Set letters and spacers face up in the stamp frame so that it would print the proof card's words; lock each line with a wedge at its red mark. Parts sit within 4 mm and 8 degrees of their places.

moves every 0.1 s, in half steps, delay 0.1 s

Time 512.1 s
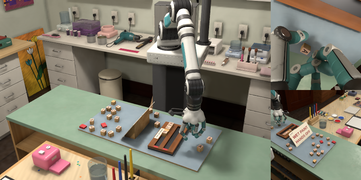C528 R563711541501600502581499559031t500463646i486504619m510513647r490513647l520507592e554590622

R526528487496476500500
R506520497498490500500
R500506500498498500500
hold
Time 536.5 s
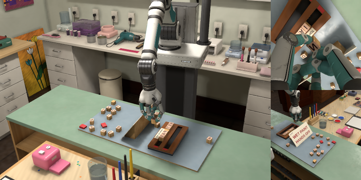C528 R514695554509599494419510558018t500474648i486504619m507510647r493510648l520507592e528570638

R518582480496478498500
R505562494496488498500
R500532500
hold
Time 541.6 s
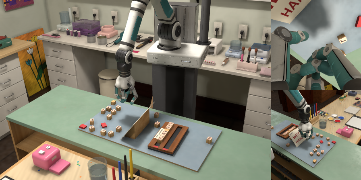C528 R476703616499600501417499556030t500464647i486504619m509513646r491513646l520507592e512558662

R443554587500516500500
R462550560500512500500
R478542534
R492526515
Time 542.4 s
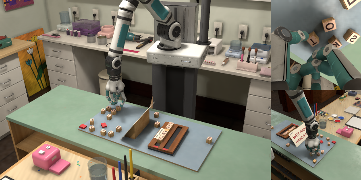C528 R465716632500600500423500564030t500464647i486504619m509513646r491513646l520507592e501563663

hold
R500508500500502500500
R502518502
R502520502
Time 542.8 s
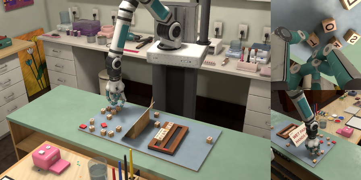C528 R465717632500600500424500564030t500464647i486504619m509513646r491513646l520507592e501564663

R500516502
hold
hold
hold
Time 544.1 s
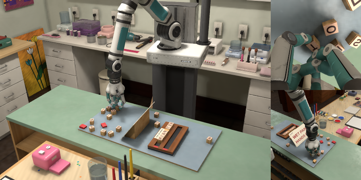C528 R465720632500600500424500565019t500473648i486504619m507511647r493510647l520507592e499566661

Rt500509497m499497499
Rt500509497r502496499
Rt500507497m499496499
R502496502t500505498
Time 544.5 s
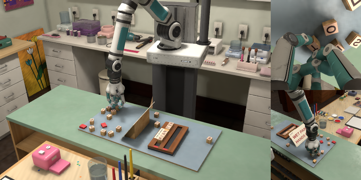C528 R465720632500600500424500565019t500475647i486504619m507512648r493511649l520507592e499566661

R502476500t500504498
R505452494
R519428472498496500500
R536418443498490498500
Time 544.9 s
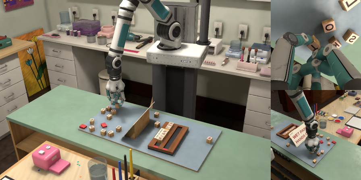C528 R465714631500600500423500564019t500475647i486504619m508511649r493511649l520507592e502563663

R551426417498484498500
R559440399498482496500
R563452392498484496500
R564460390496486496500
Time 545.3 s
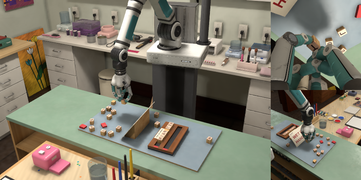C528 R476699612502600499417502555019t500475647i486504619m508511649r493511649l520507592e514557663

R566466390497488494500
R566470388497490494500
R568476386497492494500
R568480386496494496500
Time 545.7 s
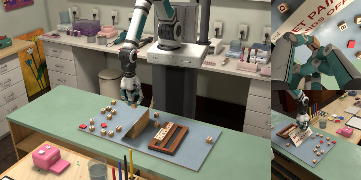C528 R492692585505600497412506548019t500475647i486504619m508511649r493511649l520507592e522559654

R568488386496496496500
R566498388497496494500
R564514390497496494500
R561532394496496496500
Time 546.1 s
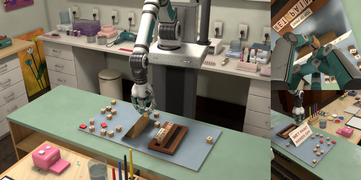C528 R505691563508600497411509545019t500475647i486504619m508511649r493511649l520507592e525565644

R553560411496498496500
R539582434496502496500
R520582464
R505564486496502500500
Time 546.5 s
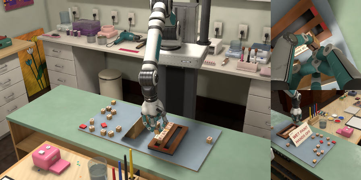C528 R516705546511599496411512544019t500474647i486504619m508511649r493511649l520507592e527579630

R500534500496502500500
R498510504
R498500504
hold
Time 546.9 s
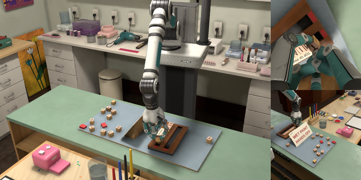C528 R516711545511599494412513545019t500474647i486504619m508511649r493511649l520507592e527585626

R498500502
R498508504500500504500
R500516504499498508500
R500516504
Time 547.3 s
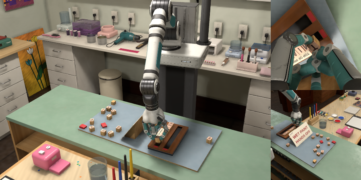C528 R516713545509599494411510545019t500474647i486504619m508511649r493511649l520507592e528586625

R500512504
R496508504
R493504505502500502500
R498500504507500511500
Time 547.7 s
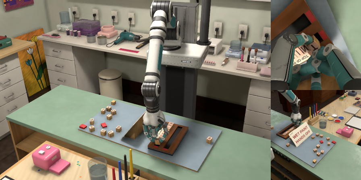C528 R516716545508600494411510544019t500474647i486504619m508511649r493511649l520507592e528587625

R506502501510500519500
R510508501512500523500
R510508501512500523500
R508504503506500517500
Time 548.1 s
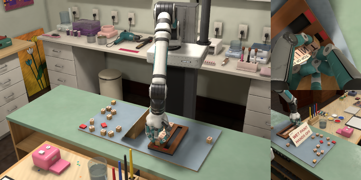C528 R517717545494600502411494544019t500474647i486504619m508511648r493511649l520507592e531589623

R504500504503500508500
hold
hold
hold
Rt500495500m502502500r497502500
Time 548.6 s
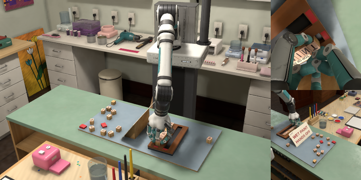C528 R517717545489599504411488544019t500474647i486504619m508511648r493511649l520507592e534590621

Rr497501500
Rr497501500
Rt500495500m502502500r498502500
Rt500495500m502502500r499503500
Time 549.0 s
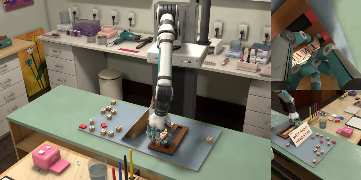C528 R517717545489599504411488544025t500470647i486504619m509513648r490512649l520507592e534590621

Rm502502500
Rt500495500m501501500r499502500
Rm500500499
Rt500495500r500500499
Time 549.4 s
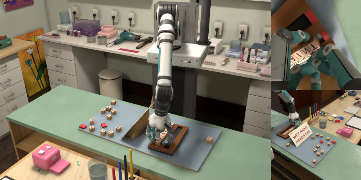C528 R517717545489599504411488544031t500465647i486504619m511514648r489514648l520507592e534590621

Rt500494500m499499499
Rt500492501r501499499
Rr501499499
R500494502t500499501
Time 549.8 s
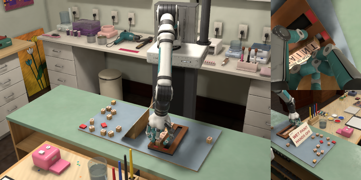C528 R517717545489599504411488544034t500460647i486504619m510513647r490514647l520507592e534590622

R498474504500494500500t500503501
R495446506498488498500t500505500
R483418510498482498500t500504499
R468402515498476498500
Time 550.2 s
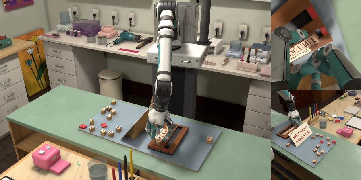C528 R517710546489599503409489539032t500461648i486504619m510513647r490513647l520507592e534587624

R443404524500470496500
R418420534500468496500
R399448542500468496500
R389474547500468496500
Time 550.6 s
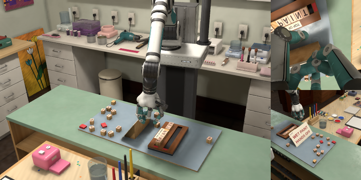C528 R503692551491600500402491518031t500463647i486504619m510513647r490513647l520507592e530574633

R384498548502466496500
R385512546500464496500
R385526546500462496500
R387532547500462496500
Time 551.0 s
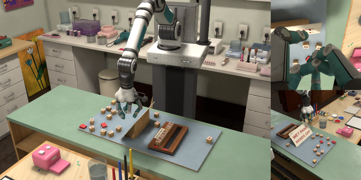C528 R479692561495600499400495493031t500463647i486504619m510513647r490513647l520507592e518572639

R389536547502462498500
R391538547502464498500
R391540547502468498500
R393544545502472496500
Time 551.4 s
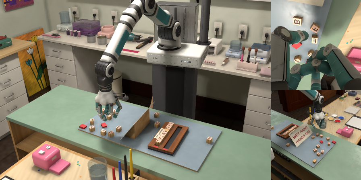C528 R455700570498600499406498466031t500463647i486504619m510513647r490513647l520507592e506578640

R401550542502478498500
R414554535500482500500
R441550524500486500500
R468542515500492500500
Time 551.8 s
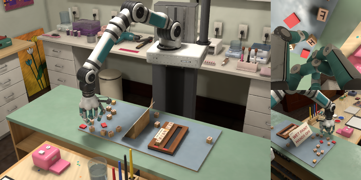C528 R435711578500600500412500452031t500463647i486504619m510513647r490513647l520507592e493589641

R489524507
hold
hold
hold
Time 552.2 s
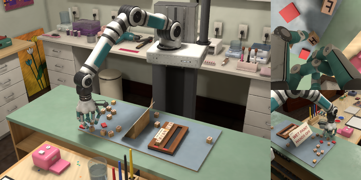C528 R433716579500600500413500450031t500463647i486504619m510513647r490513647l520507592e489594640

hold
hold
R502498500
hold
hold
R502498502
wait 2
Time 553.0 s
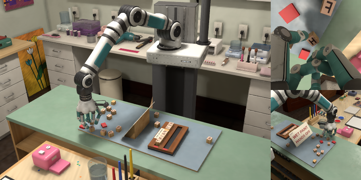C528 R433716579500600500413500450031t500463647i486504619m510513647r490513647l520507592e490594640

R502508502
R502518502
R502520502
R502514502
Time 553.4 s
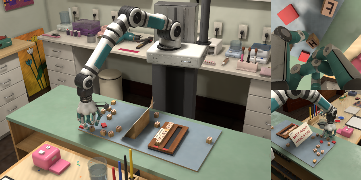C528 R433719579500600500413500450031t500463647i486504619m510513647r490513647l520507592e489595640

R502506502
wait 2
Rt500502502m498498500r502498500
hold
Rt500503501
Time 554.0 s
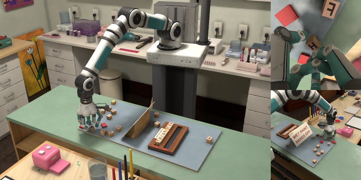C528 R433720579500600500413500450029t500464648i486504619m509513647r491513647l520507592e489596639

Rt500506500m498498500r501498500
Rt500507499m498498500r501498500
Rt500507499m498497499r501498500
Rt500506498m498496498r502497499
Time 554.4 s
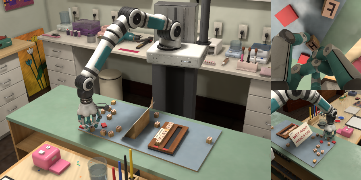C528 R433720579500600500413500450022t500469648i486504619m508511647r492511647l520507592e489596639

Rt500506498m497496498
Rt500509497r503497499
Rt500509497
Rt500509497
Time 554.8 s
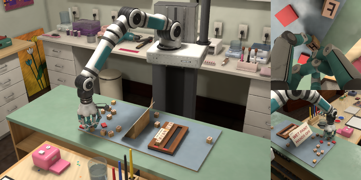C528 R433720579500600500413500450018t500473647i486504619m507510647r493510647l520507592e489596639

Rt500509497r502496498
R500496502t500508497
R500474502m498495497
R504448500
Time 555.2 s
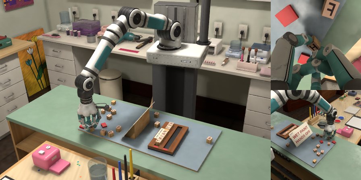C528 R433720579500600500413500450018t500475647i486504619m507511648r493511648l520507592e489596640

R524422500500506500500
R550412499500514498500
R585420499502522498500
R611436497502526496500
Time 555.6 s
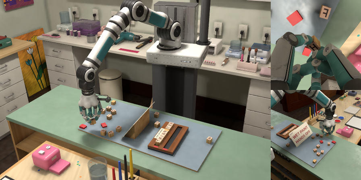C528 R438706579500600500411500454018t500475647i486504619m507511648r493511648l520507592e494586642

R625452497502530496500
R629462497501532494500
R631470497501534494500
R631472497501536494500
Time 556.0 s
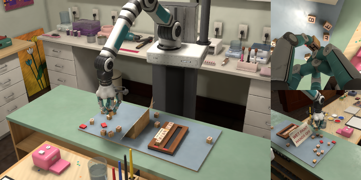C528 R463695578502600501403503474018t500475647i486504619m507511648r493511648l520507592e508571646

R631476497501538494500
R631480497501538494500
R631486497501538494500
R633490498501536494500
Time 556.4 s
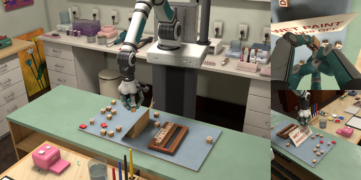C528 R491690577506600500400506501018t500475647i486504619m507511648r493511648l520507592e521563649

R633498498499532494500
R631506497499530494500
R627520497499526494500
R621538496499522494500
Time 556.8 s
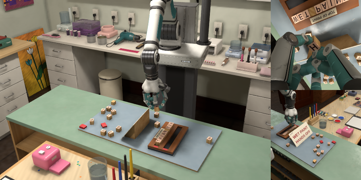C528 R520690576509600498404509526018t500475647i486504619m507511648r493511648l520507592e532559651

R601564498498520496500
R576582500498520496500
R544578501498516496500
R518562502498512498500
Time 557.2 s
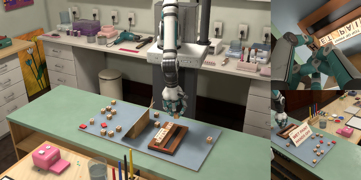C528 R544705575511599496410512542018t500475647i486504619m507511648r493511648l520507592e541565642

R504534502
hold
hold
hold
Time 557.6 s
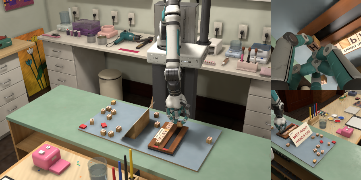C528 R545711575511599495412512545018t500475647i486504619m507511648r493511648l520507592e541567639

hold
hold
R498498504
R496498504
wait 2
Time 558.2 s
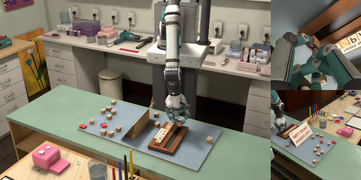C528 R544711575511599495412512545018t500475647i486504619m507511648r493511648l520507592e541567639

hold
R500508504
R500518504502500498500
R500520504
R500516502502500500500
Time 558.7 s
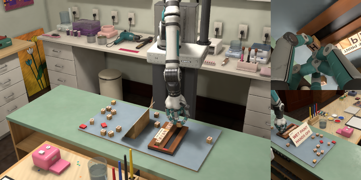C528 R544713575512599495412513545018t500475647i486504619m507511648r493511648l520507592e540568638

R498508504
R495502506
R498500504505500509500
R506502503510500519500
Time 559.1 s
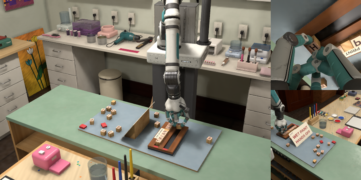C528 R544716576511599496412512545018t500475647i486504619m507511648r493511648l520507592e540570636

R510508501511500525500
R510508501512500523500
R506504503507500515500
R502500504503500508500
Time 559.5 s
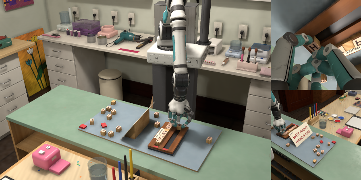C528 R545717576496600504411495545018t500475647i486504619m507511648r493511648l520507592e546572634

hold
R500498504500500500500
hold
hold
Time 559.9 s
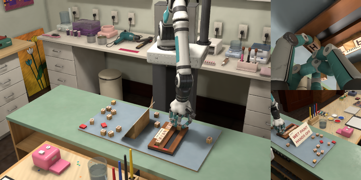C528 R546718576493600506411491545018t500475647i486504619m507511648r493511648l520507592e547573633

R500498502t500497499m502502500r500499500
Rt500495500r498502500
hold
Rt500495500m501502500r498502500
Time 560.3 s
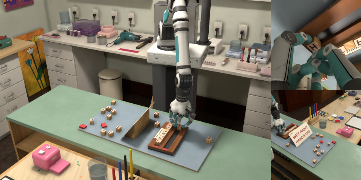C528 R546718576493600506411491545022t500472647i486504619m508512647r492512648l520507592e547573633

Rt500495500m500501500r499500500
Rr501499500
Rt500495500m500499500
Rt500495500
